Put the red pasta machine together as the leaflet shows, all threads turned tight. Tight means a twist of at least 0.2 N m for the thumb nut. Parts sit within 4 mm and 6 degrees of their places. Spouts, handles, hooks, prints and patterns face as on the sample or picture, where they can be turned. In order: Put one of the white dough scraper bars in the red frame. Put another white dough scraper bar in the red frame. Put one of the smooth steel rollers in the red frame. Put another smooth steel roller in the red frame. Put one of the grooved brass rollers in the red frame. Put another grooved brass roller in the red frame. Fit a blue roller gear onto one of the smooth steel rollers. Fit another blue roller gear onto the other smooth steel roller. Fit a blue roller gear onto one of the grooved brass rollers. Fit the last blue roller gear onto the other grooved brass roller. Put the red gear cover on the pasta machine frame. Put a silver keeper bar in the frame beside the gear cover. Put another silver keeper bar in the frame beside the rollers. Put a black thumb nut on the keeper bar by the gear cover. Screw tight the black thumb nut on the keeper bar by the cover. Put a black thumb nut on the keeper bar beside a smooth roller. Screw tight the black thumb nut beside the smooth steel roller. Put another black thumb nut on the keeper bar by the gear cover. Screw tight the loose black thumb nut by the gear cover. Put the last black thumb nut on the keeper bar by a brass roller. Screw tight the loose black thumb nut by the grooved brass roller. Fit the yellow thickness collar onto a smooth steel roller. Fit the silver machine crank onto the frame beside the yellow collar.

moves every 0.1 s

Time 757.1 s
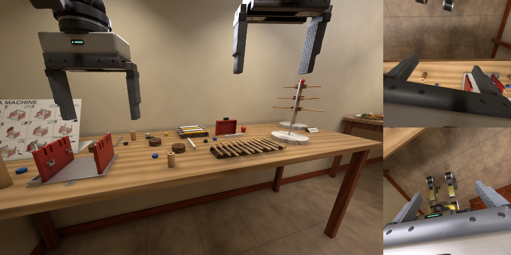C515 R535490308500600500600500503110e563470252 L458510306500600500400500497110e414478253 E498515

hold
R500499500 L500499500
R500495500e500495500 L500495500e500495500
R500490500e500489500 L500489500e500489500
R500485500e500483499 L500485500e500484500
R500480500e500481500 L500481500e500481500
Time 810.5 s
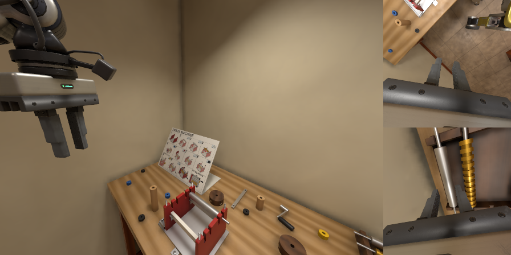C515 R666612316517597517433525430033e628540243 L443525302500600500485500401024e393498258 E498515

R499513502
R500518502
R502519503
R503517503
R502513503
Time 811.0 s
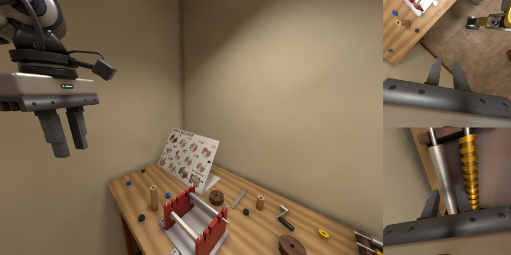C515 R667621317517597517433524430033e627541248 L443525302500600500485500401024e393498258 E498515

R501507501
hold
hold
R500500500500500500467
hold
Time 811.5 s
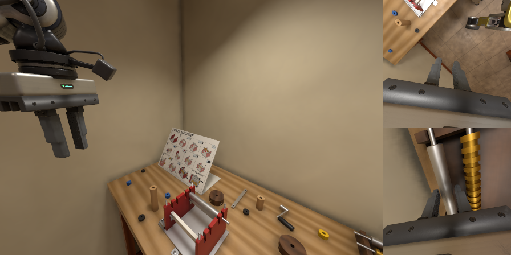C515 R667623317517597517433525430024e626542249 L443525302500600500485500401024e393498258 E498515

hold
hold
R500499500
R500492500
R499484500
R497473498
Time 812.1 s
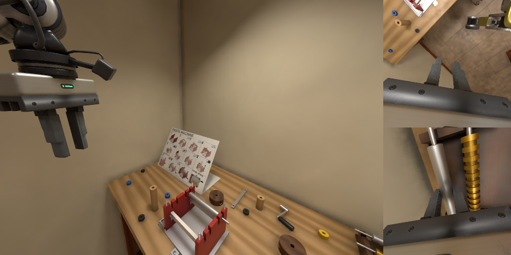C515 R667620317517597517433524430024e627541247 L443525302500600500485500401024e392498258 E498515

R496467496
R496471495
R497479497
R498489499
R499496500
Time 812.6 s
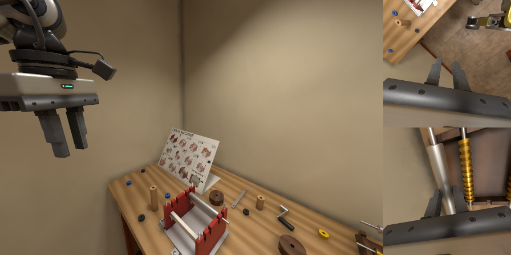C515 R665608316517597517433524430024e628540241 L443525302500600500485500401024e393498258 E498515

hold
hold
R491497502
R479494504501500499500
R465490507503500498500
R454487509503500497500
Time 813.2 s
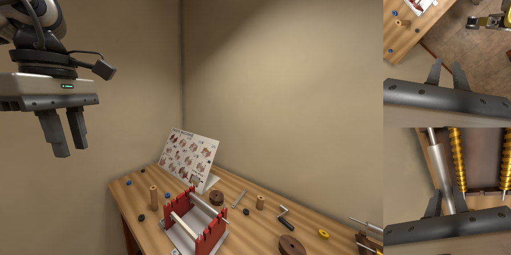C515 R654605318519596520434528431024e629540238 L443525302500600500485500401024e393498258 E498515

R446485512503500497500
R442484512503500497500
R441484512504500496500
R441485512504501496500
R441485512504501497500e496490520 Le500500500
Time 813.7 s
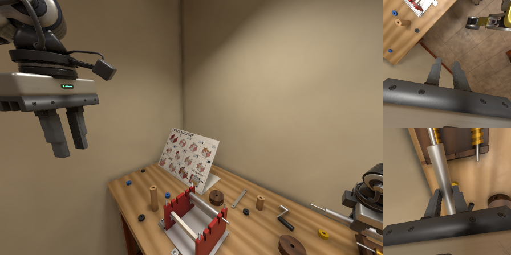C515 R623597324526593526435537433024e628540240 L443525302500600500485500401024e393498258 E498515

R442484512504500497500
R442483512504500497500
R441485511503500497500
R441486512503500496500
R441488513504500496500e478482544
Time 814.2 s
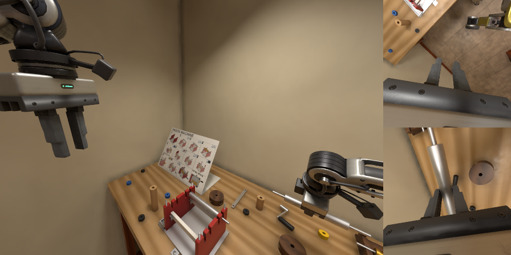C515 R591589331532589532438546436024e623532257 L443525302500600500485500401024e393497258 E498515

R440491512504500497500e473482545
R440492512504500497500e467485546
R440495512504500497500e461488546
R440498512504500496500e457492544
R440498512504500496500e450494542
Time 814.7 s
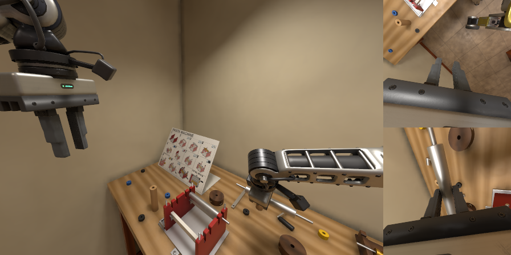C515 R559587337538584538441554440024e604525282 L443525302500600500485500401024e393497258 E498515

R439499512504500497500e447495537
R439498512504500497500e444497532
R440498512504500496500e441500527
R440498512504499496500e438503522
R439499512504499497500e438505516
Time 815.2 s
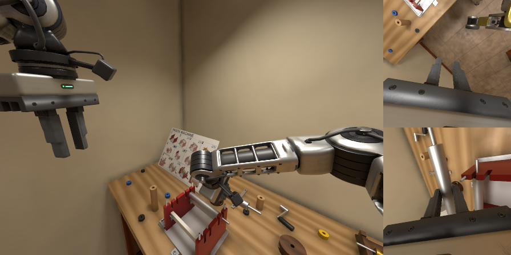C515 R527586344544578544445562444024e573525298 L443525302500600500485500401024e393498258 E498515

R441499511504500497500e438506510
R446502510504500497500e441509505
R461510508503499498500e456512502
R477519505502499499500e472515501
R491522503e487512500
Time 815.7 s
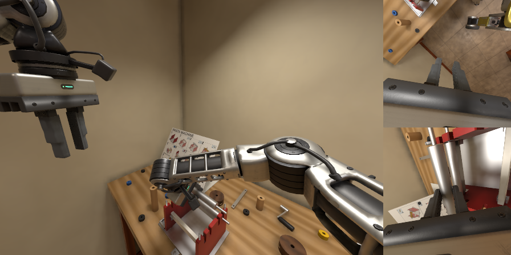C515 R505592348547575547447567447024e547530301 L443525302500600500485500401024e393498258 E498515

R497519501e493512501
R500511500e498507501
hold
hold
hold
R501499498500500499500
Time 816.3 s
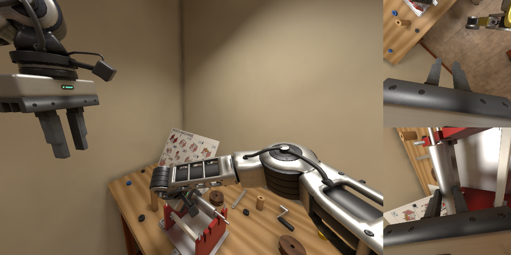C515 R505597348547575548447567447024e545534301 L443526302500600500485500401024e392498258 E498515

R502501496
R502504496
R501506498
R500508499
R500510500
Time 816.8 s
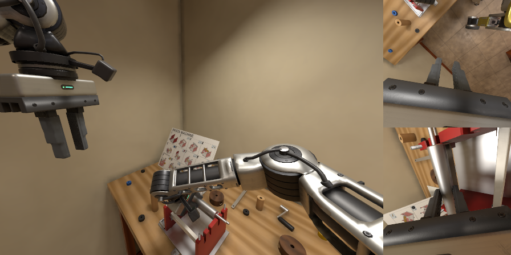C515 R506599347547574548448567447024e545535302 L443526302500600500485500401024e392498258 E498515

R500512500
R500514500
R500513500
R500509500
R500504500
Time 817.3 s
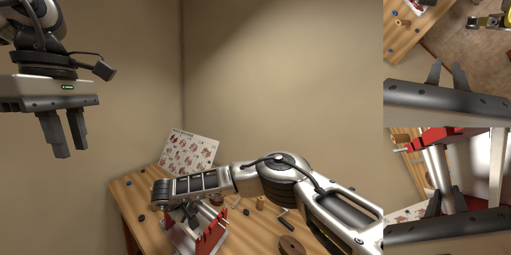C515 R506606347547574548448567447024e544539302 L443526302500600500485500401024e393498258 E498515

hold
hold
R500500500500499500510
R500500500500499500507
R500499499500500500500
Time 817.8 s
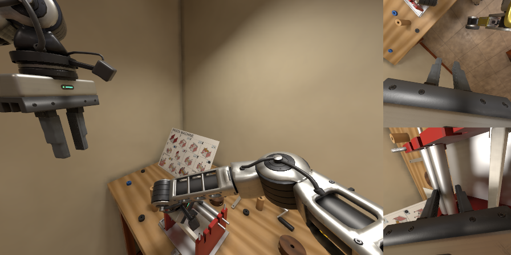C515 R506606347547574548448567447031e544539302 L443526302500600500485500401024e392498258 E498515

R497494496
R493486493
R493475493
R496467495
R504462496499500500500
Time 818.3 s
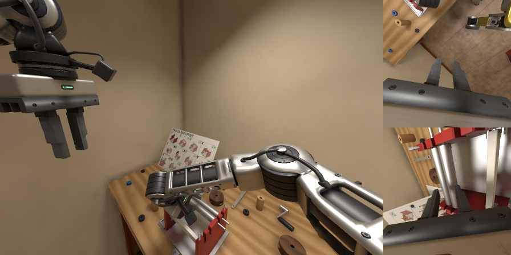C515 R503597344547574548448567447031e544533301 L443526302500600500485500401024e393498258 E498515

R513463495498500501500
R529475490496500504500
R543489485494500506500
R552498482492500507500
R555501480492501508500
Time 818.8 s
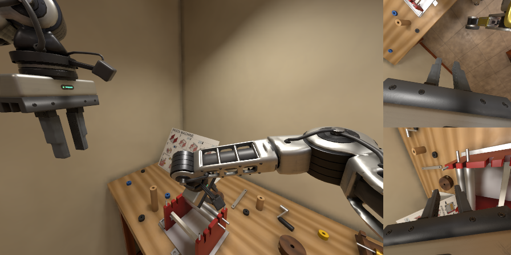C515 R520585338541581542444558441031e567525300 L443526302500600500485500401024e392498258 E498515

R557502479492501508500
R557502479491500507500
R557502479491500507500
R556502479492500508500
R556502479492500508500
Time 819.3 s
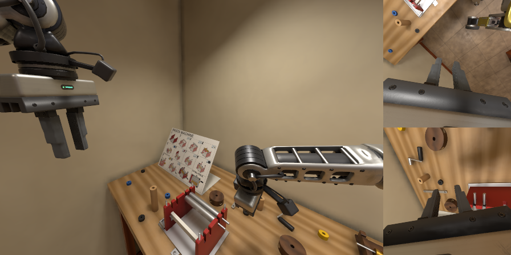C515 R551586327528592529436540434031e602527284 L443526302500600500485500401024e392498258 E498515

R557502479491500507500e547508451
R557505479491500507500e542510447
R556507479492500507500e535515447
R556511479492501507500e528516448
R555513479492501507503
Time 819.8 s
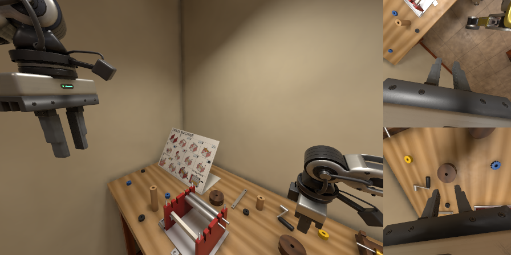C515 R578588317515598516433522430031e624534256 L443525302500600500485501401024e393498258 E498515

R555515479492500508500
R554516480492500508500
R554517480491500507500
R554516480491499507503
R554516479492499507500
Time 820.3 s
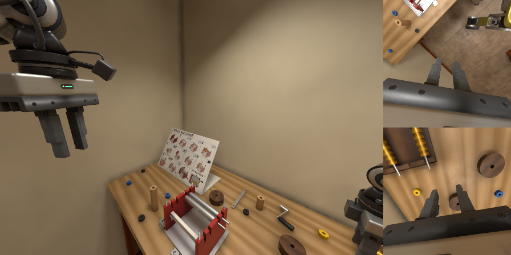C515 R611598305499600499431498428037e629540235 L443525302500600500485500401024e393498258 E498515

R554516479492500507500
R554516479492500507500
R552516481492500507500
R545516483494500506500
R535517487495499504503
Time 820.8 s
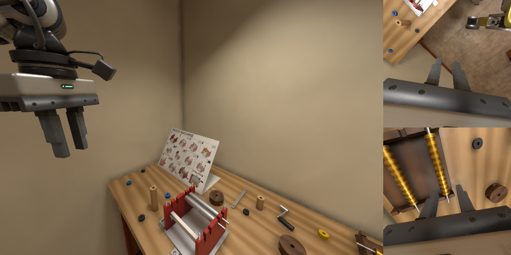C515 R638606294485598485432479430037e629541233 L443525302500600500485501401024e392498258 E498515

R520517493497499502500
R507515498
R501509500
hold
hold
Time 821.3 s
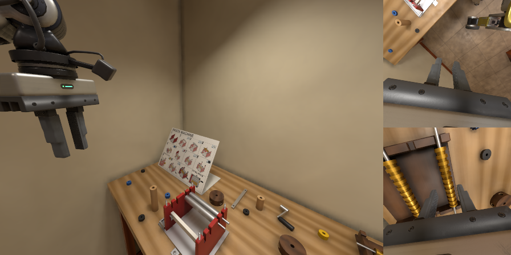C515 R643613292484597482433476430040e629542236 L443525302500600500485501401024e393498258 E498515

hold
R497506499
R495512498
R494517497
R495519497
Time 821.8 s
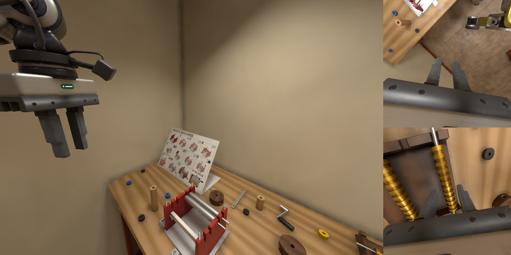C515 R641618291484597482433476430040e629542236 L443525302500600500485500401024e393498258 E498515

R496517497
R497514497
R499508499
hold
hold
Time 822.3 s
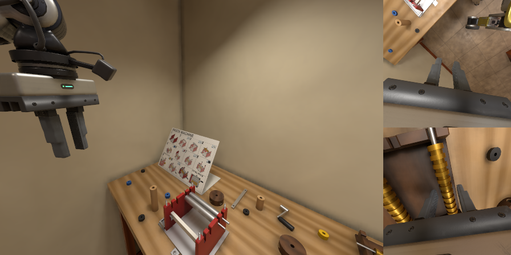C515 R641623290484597482433476430040e629542236 L443525302500600500485500401024e393498258 E498515

R500499500500500500460
hold
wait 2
R500498500
R500492500
R500484501
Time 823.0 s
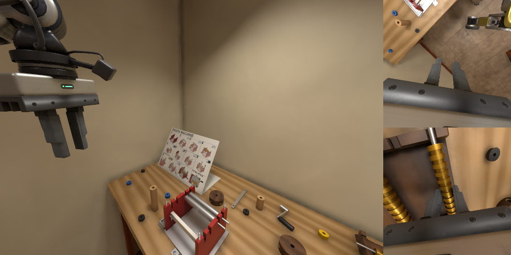C515 R641622290484597482433476430024e629542236 L443525302500600500485500401024e392498258 E498515

R502474503
R504468504
R504471505
R503479503
R502489502
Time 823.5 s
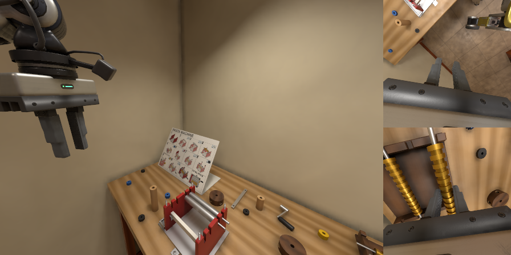C515 R642609292484597483433476430024e629541234 L443525302500600500485500401024e393498258 E498515

hold
hold
R499499500
R498499500
R492497502
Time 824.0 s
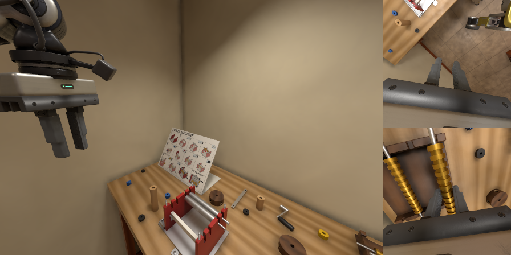C515 R642608292484597482433476430024e629541234 L443525302500600500485500401024e393498258 E498515

R483494506501500500500
R469490510501500499500
R458487513501500498500
R451484516502500498500
R448483517502501499500
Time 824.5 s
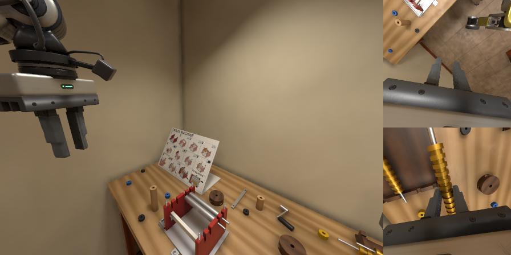C515 R622602299486598485432480429024e629541234 L443525302500600500485500401024e393498258 E498515

R446483518502501499500
R446484518502500499500
R446484517502500499500
R446483517502500498500
R446483517e491492532
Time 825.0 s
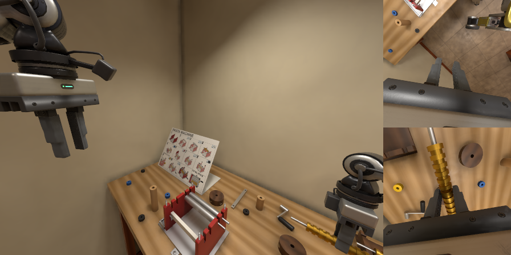C515 R592593308490599489431485429024e627540246 L443525302500600500485500401024e393498258 E498515

R446484517501500499500e488490536
R446485518502500498500e485490538
R446487518502500498500e481491540
R445490518502500499500e477491541
R445493518502501499500e473492541
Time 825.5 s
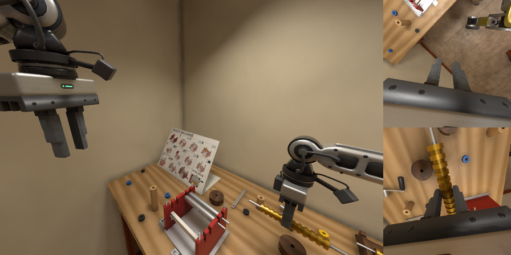C515 R563587318492599492431489429024e618534267 L443525302500600500485500401024e393498258 E498515

R444496518502501498500e469491540
R444498518502500498500
R444499518502500498500
R445499518503500499500
R445499518503500499500
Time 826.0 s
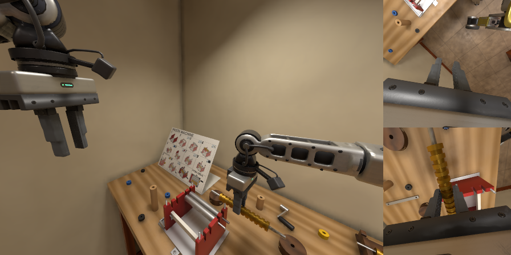C515 R533586327496600496430494429024e598531288 L443525302500600500485500401024e393497258 E498515

R444499518502500499500
R444499517502500498500
R445499517502500498500
R448500517502500499500
R453503516502500499500
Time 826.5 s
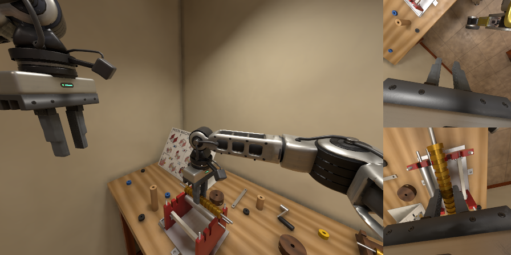C515 R504586336499600498430498429024e569530300 L443525302500600500485500401024e393497258 E498515

R467512512502500499500
R481520507
R493522503
R499518501
R501510500
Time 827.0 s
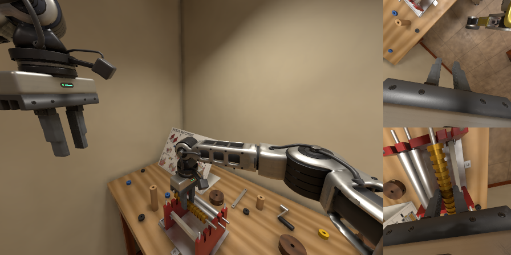C515 R496595339500600500430500429024e558535302 L443525302500600500485500401024e393497258 E498515

hold
hold
R502501498
R503503496
R503505497
R502506499
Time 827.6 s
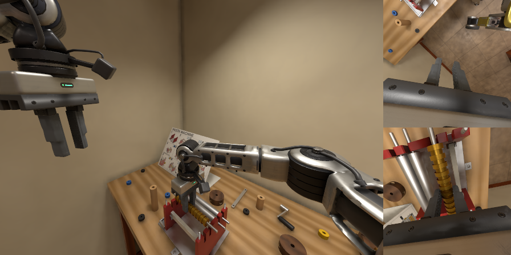C515 R497597338500600500430500429024e559536302 L443525302500600500485500401024e393497258 E498515

R500508499
R500510499
R500512500
R500514500
R500513500
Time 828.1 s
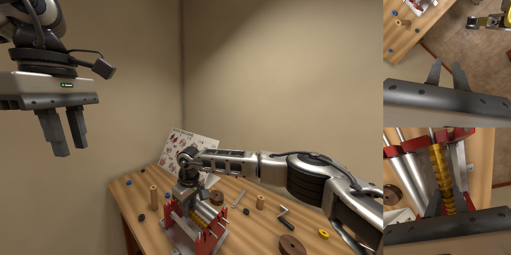C515 R497603338500600500430500429024e559539302 L443525302500600500485500401024e393497258 E498515

R500509500
R500504500
hold
R500501500501500500500
hold
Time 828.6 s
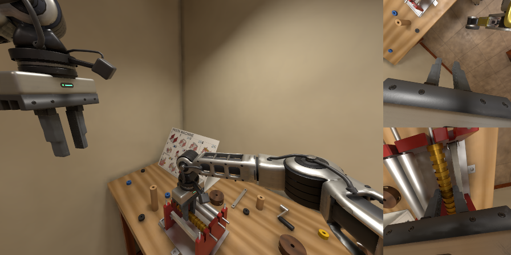C515 R497606338500600500430500429024e558541302 L443525302500600500485500401024e393497258 E498515

R500499500500500500500
hold
hold
hold
R500500500500500500510
R500500500500500500509
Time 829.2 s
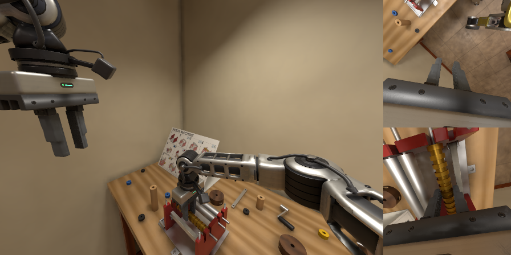C515 R497606338500600500430500429034e558540302 L443525302500600500485500401024e393497258 E498515

hold
R500494500
R500485500
R500470500
R502459500
